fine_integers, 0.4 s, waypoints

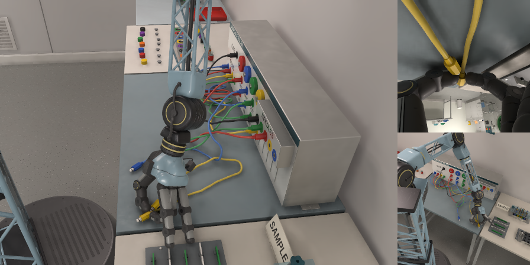R 252 -501 858, -48 -17 -86, 16 -98 11, 10, tips 0 -20 157, 30 120 161, 0 13 158, -30 116 164. Camera 34 -1026 1566, 44 65 -62, 84 -54 3
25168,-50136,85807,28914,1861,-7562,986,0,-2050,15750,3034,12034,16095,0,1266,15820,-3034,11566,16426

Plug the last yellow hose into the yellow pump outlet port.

24971,-50157,85874,29050,1818,-7731,0,0,325,14216,3034,10901,16974,0,-2116,13299,-3034,10306,17268
